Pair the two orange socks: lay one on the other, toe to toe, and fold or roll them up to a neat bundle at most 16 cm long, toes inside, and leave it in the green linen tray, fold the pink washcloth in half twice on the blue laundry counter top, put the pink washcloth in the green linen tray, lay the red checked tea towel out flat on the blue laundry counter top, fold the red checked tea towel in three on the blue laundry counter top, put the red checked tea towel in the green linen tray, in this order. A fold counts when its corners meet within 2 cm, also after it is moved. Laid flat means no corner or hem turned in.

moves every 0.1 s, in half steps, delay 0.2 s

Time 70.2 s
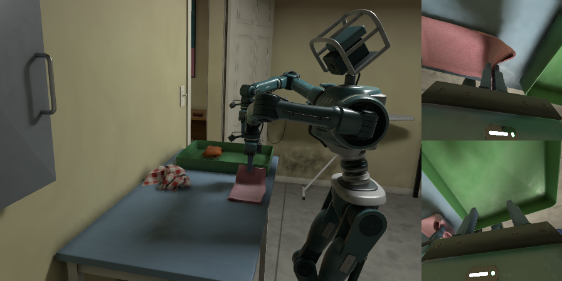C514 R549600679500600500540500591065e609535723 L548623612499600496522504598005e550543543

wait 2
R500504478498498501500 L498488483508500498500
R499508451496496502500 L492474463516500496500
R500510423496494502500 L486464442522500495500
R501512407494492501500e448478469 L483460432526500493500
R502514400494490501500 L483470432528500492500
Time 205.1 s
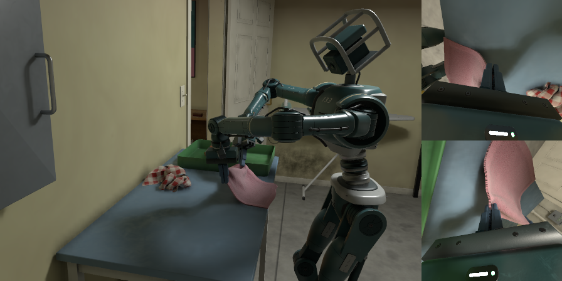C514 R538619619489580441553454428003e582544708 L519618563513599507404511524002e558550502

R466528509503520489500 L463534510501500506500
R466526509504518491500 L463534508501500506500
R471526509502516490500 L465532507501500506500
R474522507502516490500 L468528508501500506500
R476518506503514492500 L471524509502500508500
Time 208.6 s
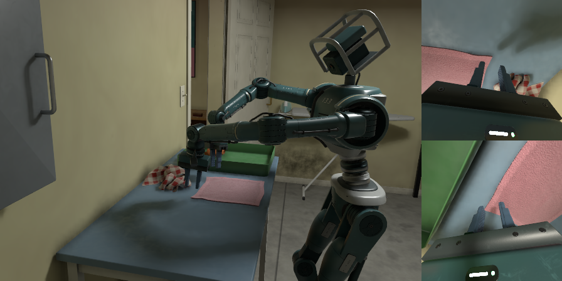C514 R511624631500599489561491421032e565542682 L489625573494599513403490524031e551556520

R478502496496448505500 L497498508500502487500
R479502495496450505500 L498500510498502488500
R485500497496460505500 L499500507497502490500
R487500498497472504500 L500500504499502494503
R493500499499486503500
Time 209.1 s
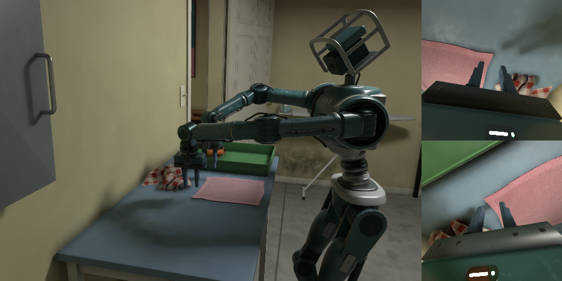C514 R505625630503599486592492461035e562548678 L488625575507599512404504526034e549559533

hold
R500500500 L500500500
hold
hold
hold
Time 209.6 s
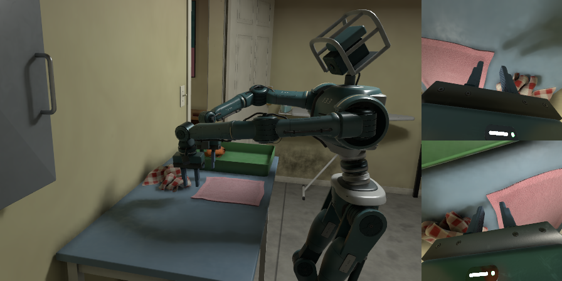C514 R503625630503599485596493474035e562549677 L488625576510599511404507527037e549559536

hold
R500514496500498500500 L505514497500498500500
R501530493500496500500 L509528495500496500500
R500542491500494500500 L511542494500496500500
R499546494 L507546496500496500500
R501540497500498500500 L505542497
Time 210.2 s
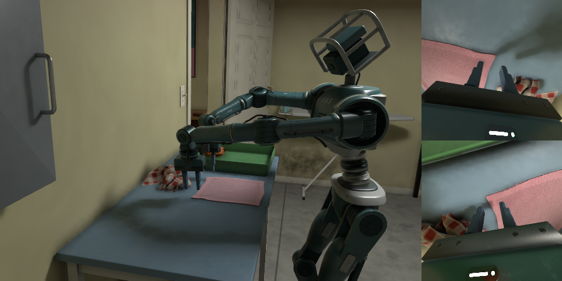C514 R503629629503599485597493476035e562551676 L489629575510599512403507525037e549560534

R502530499500498500492 L502532499500500500490
R504518498 L504518500
R508508498500500500485 L507504501500500500485
R508508498 L508506498
R506510499500500500491 L505506497500500500491
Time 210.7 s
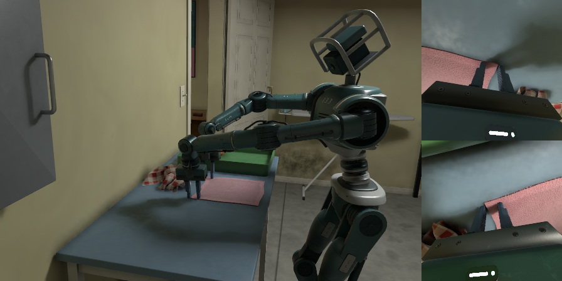C514 R504636628504599485597493478023e561557674 L491637574510599512403507524023e550565534

R509510500 L508506498
R507510501500500500495 L508508498500500500495
R511510499502500499495 L508508498499500498495
R509512500 L505508497
L505508497
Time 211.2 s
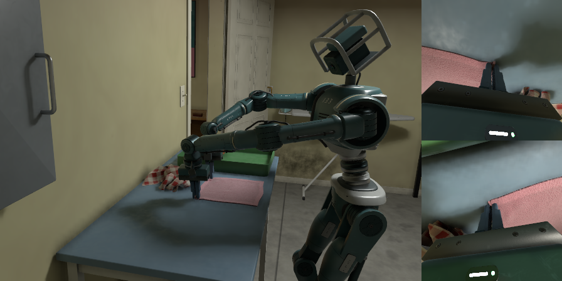C514 R506636627503599484597493478004e561556676 L493636574509599512403506524004e550564530

R507508501 L504506498
R507494501499500498490 L505492497500500500490
R507480501 L508476498
R504480500e502480504 L504478498e501486488
Le498490501
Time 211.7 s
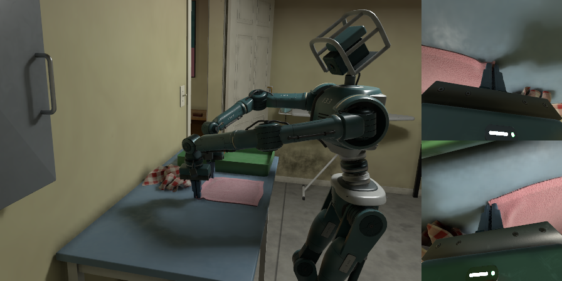C514 R507635627504599485597493478003e562555677 L494635574510599511403507524003e550563528

hold
hold
R516480496502502504500 L514478497502500504500
R532458492503502510500 L530456493503500510500
R548442488504502516500 L547442487504500516500
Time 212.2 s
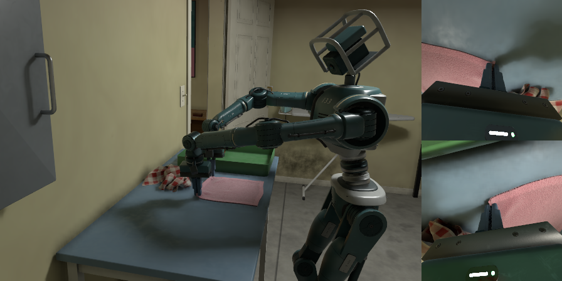C514 R508633627504599485597493477003e562552677 L495633574510599512403507524003e550561527

R564438485505502518500 L561438484505500518500
R577442483507502521500 L574442482507500521500
R586452480506502524500 L584452479508498523500
R596474477506502524500 L594474476507498526500
R602500476507502526500 L598500476506500529500
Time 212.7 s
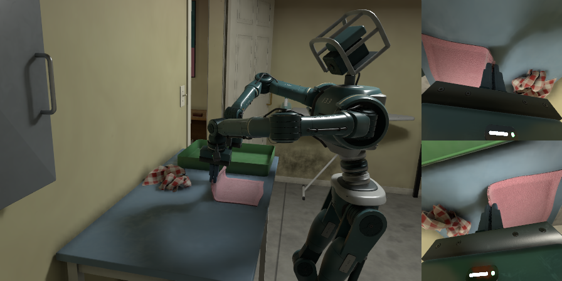C514 R524617623485598489596512476003e568536687 L511617570492598516403488523003e557550503

R596528477508502525500 L592526477507500526500
R585546481508504523500 L582546480507500521500
R567556485505504518500 L566556484505500518500
R550558488503502514500e467542454 L550558488504500516500e523530479
R537554490501500511500e472544458 L537554492502500512500
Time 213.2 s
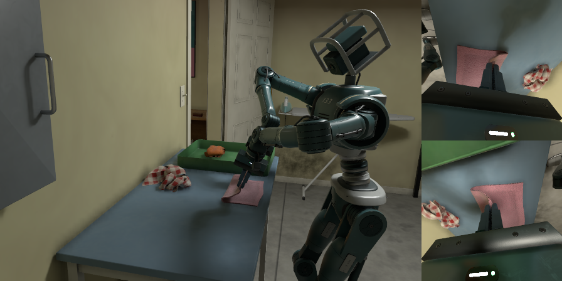C514 R549622617462592496590536475003e568528683 L536622563469592522409464520003e572551483

R529546491502500508510 L529548494502500508510
R521528496501502506508 L520528494502500504508
R514508497499502503519 L513506495501500502516
R511496499500500500500 L510494497
R508492498 L508494498
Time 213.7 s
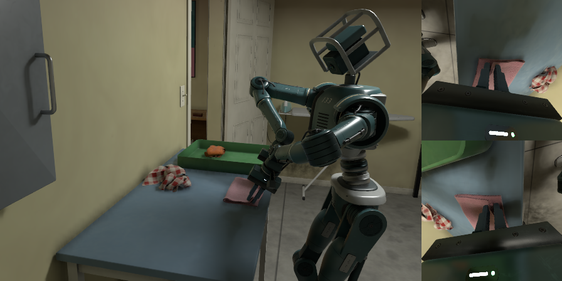C514 R558633615454589497586544475011e562540673 L544633561461589524412457519011e577559479

R508478498501500493500 L506484499495500494500
R505458502502500486500 L505470502491500487500
R501436515504494478500 L506458515484506482500
R500422530507484474509 L506450529477516478504
R496426552509472479500 L505458549476532485500
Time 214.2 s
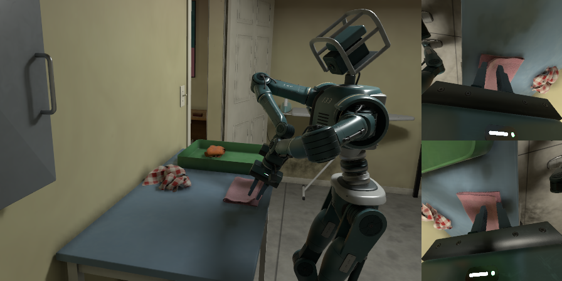C514 R560626615461592498590537476022e563535674 L547628561467592520409463522022e576556479

R491446574511458487514e571450585 L505476570478548496507
R488460585514448493500 L503490580479556502500
R485464587513446495506e578504597 L501494580479558504503
R485466587513446495500e579542603 L503494580480558501500
R485468589513446495506e579544587 L503496580479556499503
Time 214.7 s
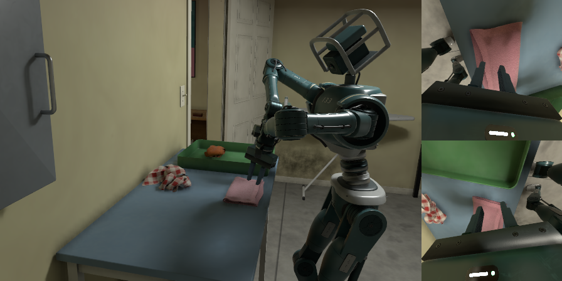C514 R558609633475597498596525513042e580519696 L548620578479597509425478562032e560547498

R485474589514446493500e574538568 L502502578480556497500
R486478586513446491507e564544554 L504504577479558495503
R486484586511448487500 L504508577479558491500
R486490586509448486505 L504512577480556488500
R487492583508448485500 L504516572481556485500
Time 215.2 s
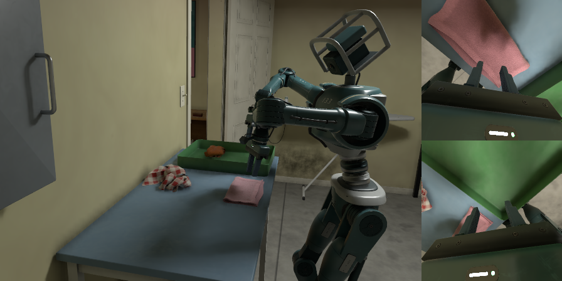C514 R554602657484599499579514560057e602531718 L548620600484599499469496595038e550544526

R490492580507448483503 L505516570482554482504
R490494566504456487500 L504512559485546485500
R493498551503468492500 L503510546490536489500
R495498530502480495500 L500506527495520494500
R498498510 L500502509
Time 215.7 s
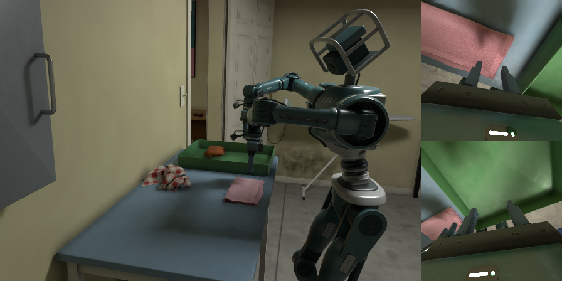C514 R551600678498600499546502589065e611537724 L549624618496599488518513598042e550549551

L500500500500502500500
hold
hold
hold
L497498499
R499500498
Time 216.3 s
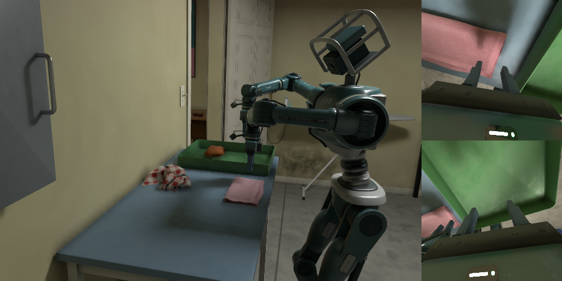C514 R551600681500600500540500591065e612537724 L550625621497599486524514596042e551550556

hold
hold
L497516499
L495532498
L495540498
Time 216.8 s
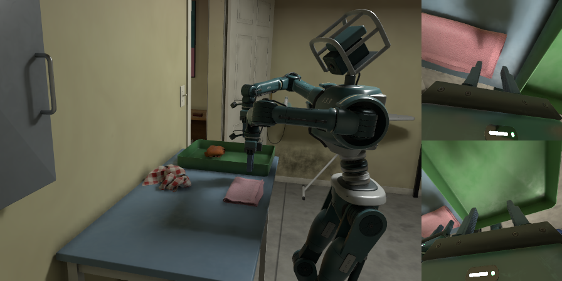C514 R551600681500600500540500591065e611537724 L549625621497599486524514596042e551550556

L496542497
L496540497
L496534497500498500491
L495518496
L496506493500500500485
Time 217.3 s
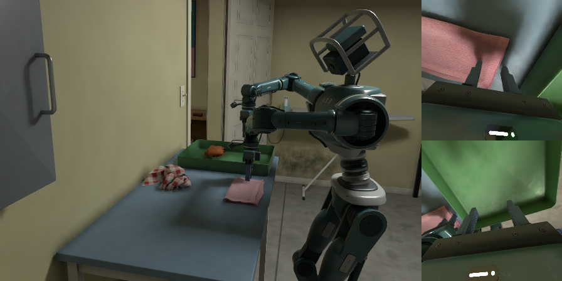C514 R551600681500600500540500591065e611537724 L548636620497599486524514596042e551556557

L496506488
R498502501 L497506490500500500490
L497506490
L498508492502500499491
L497508490
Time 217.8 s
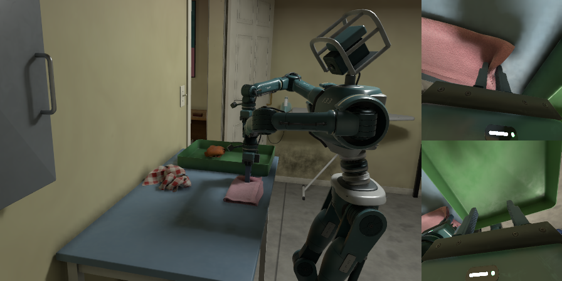C514 R551600681500600500540500591065e611537724 L547636618497599486523515596016e551557555

L498510492500500500495
L497510490500500500495
L498510488
hold
L498508492
